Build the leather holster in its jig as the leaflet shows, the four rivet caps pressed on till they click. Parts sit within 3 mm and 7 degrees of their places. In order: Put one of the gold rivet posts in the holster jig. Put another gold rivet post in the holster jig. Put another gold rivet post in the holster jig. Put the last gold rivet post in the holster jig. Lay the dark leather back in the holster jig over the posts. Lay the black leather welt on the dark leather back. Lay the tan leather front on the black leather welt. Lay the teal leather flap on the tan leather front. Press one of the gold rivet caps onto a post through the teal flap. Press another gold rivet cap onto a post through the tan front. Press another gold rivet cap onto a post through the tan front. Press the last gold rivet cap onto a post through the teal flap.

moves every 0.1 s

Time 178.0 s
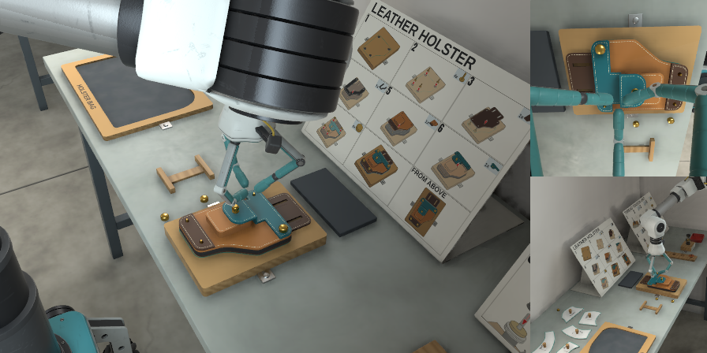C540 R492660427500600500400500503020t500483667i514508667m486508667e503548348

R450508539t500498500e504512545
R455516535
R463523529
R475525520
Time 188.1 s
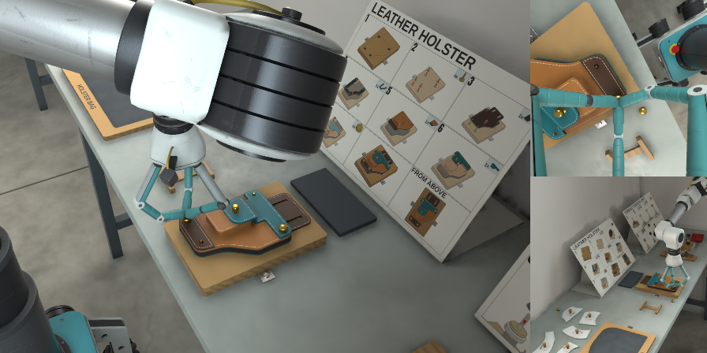C540 R469667418500600500415500552000t500494668i506503668m495503668e501556345

Rt500501500i499499499m502499499
R498500500t500503498i496498497m504498497
R498503500
R499505500
R499506501
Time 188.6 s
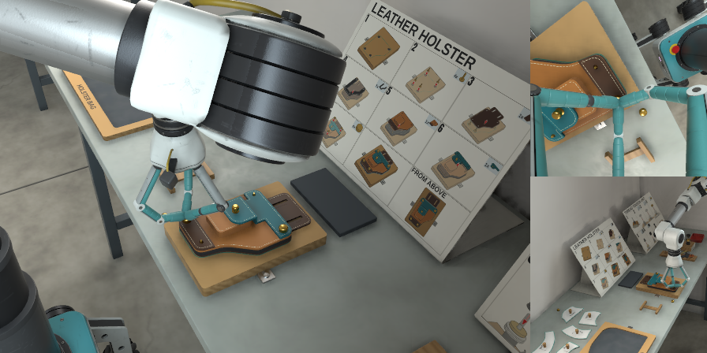C540 R469669418500600500415500552000t500495667i505503668m495503668e501557345

R499504501
Rt500503499i495497498m506497498
R499503500t500505498i492495496m508496496
Rt500506497i491495495m509495495
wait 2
R499505500
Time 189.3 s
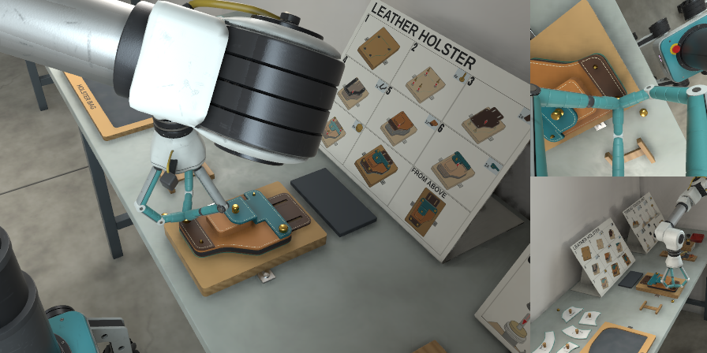C540 R469669418500600501415499552000t500495666i505503667m495502667e500557345

R499507500
R499509500
R498511500
R498512500
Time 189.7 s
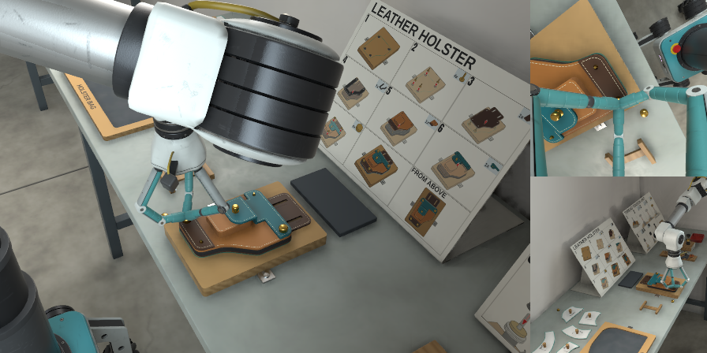C540 R469670419500600501415500552000t500495664i504503665m495503665e500558345

R498513500
hold
hold
R498508499
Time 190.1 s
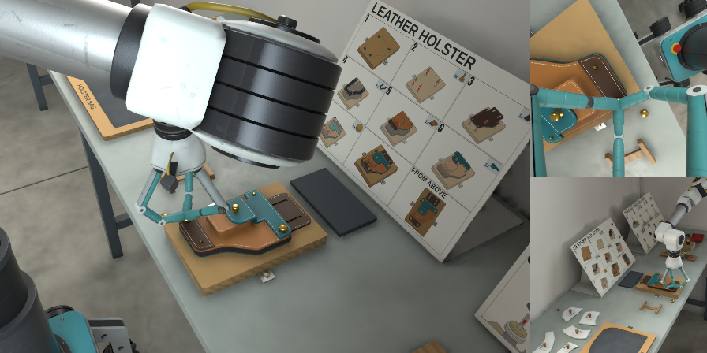C540 R469670419500600501415499552000t500495663i504503664m495503664e500558345

R498504499
R498502499
R498500499
R498500499
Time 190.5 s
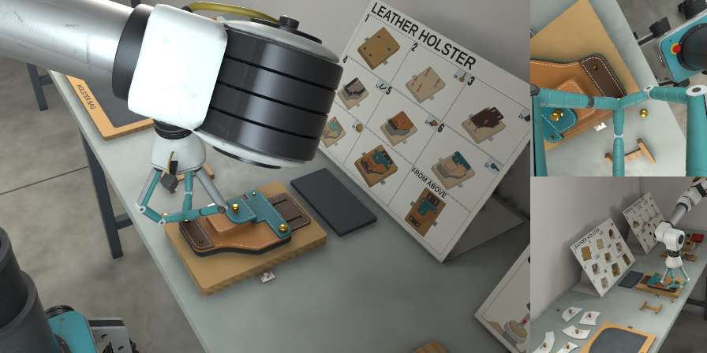C540 R469670419500600501415499552000t500495665i504503666m495503666e500558345

hold
hold
R499495500
R498490501
